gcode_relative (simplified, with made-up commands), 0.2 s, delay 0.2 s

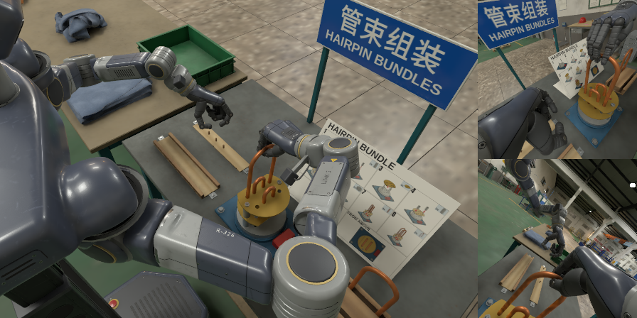R 477 -136 335, -1 47 -88, -1 88 47, 0, tips 16 38 125, 22 52 126, 4 52 124, -12 52 122, -28 50 109. L 458 49 282, -15 -40 -90, -94 35 0, 11, tips 18 -29 106, 18 -65 108, 6 -43 74, -10 -40 66, -22 -39 60. Base. Camera 71 -527 942, 42 50 -76, 77 -63 1

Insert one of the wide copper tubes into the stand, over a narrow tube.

T1 G91 G1 X-0.1 Y3.6 Z-16.7 A-0.7 B0.1 C0.0 S0.0
